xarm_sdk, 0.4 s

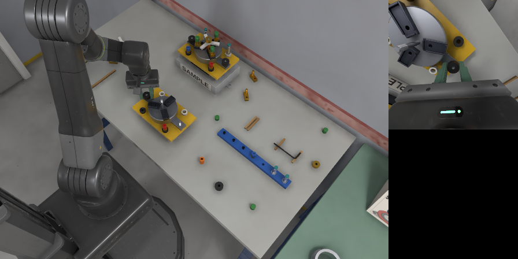R 414 170 73, 0 0 -100, -73 68 0, 28. Base. Camera 34 -464 1068, 35 35 -87, 69 -72 -1
arm.set_servo_cartesian([414.1, 169.9, 72.9, -180.0, 0.0, -132.8])
arm.set_gripper_position(218)
base.move(0.0, 0.0, 0.0)

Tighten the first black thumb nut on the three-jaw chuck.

arm.set_servo_cartesian([415.2, 169.6, 75.3, -179.5, 0.0, -132.9])
arm.set_gripper_position(334)
base.move(0.1, 0.0, 0.0)
